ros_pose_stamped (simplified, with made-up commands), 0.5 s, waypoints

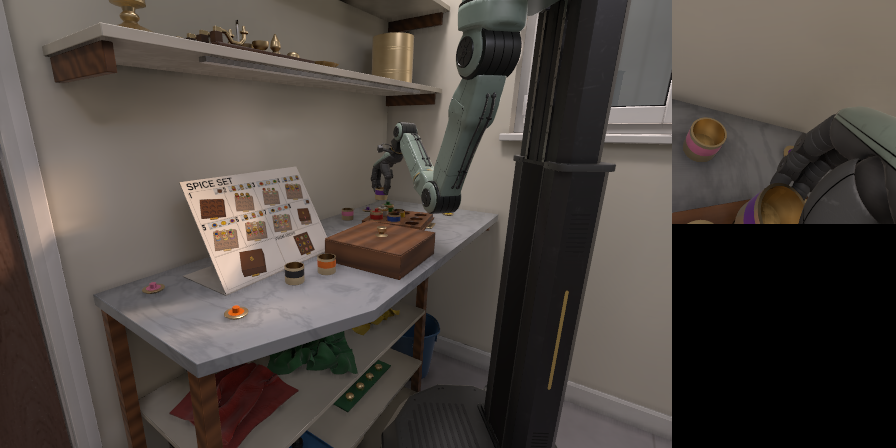R 280 -534 142, 1 1 -100, 43 -90 0, 44, tips 20 24 149, 30 87 150, 8 86 150, -14 50 68. Base. Camera 383 941 402, 6 -96 -27, -100 -6 0
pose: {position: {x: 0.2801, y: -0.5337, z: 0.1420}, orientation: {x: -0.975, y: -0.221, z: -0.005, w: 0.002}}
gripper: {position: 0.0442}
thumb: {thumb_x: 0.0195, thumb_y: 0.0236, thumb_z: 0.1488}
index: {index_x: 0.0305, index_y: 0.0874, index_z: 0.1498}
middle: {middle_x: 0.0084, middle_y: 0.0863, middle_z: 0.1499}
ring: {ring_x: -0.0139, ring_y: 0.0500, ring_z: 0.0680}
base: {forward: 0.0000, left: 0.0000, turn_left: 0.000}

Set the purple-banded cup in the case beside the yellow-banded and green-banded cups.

pose: {position: {x: 0.1837, y: -0.5978, z: 0.1244}, orientation: {x: -0.988, y: -0.155, z: 0.001, w: 0.000}}
gripper: {position: 0.0294}
thumb: {thumb_x: 0.0206, thumb_y: 0.0350, thumb_z: 0.1474}
index: {index_x: 0.0298, index_y: 0.0815, index_z: 0.1489}
middle: {middle_x: 0.0084, middle_y: 0.0808, middle_z: 0.1486}
ring: {ring_x: -0.0138, ring_y: 0.0519, ring_z: 0.0672}
base: {forward: 0.0001, left: 0.0000, turn_left: 0.000}
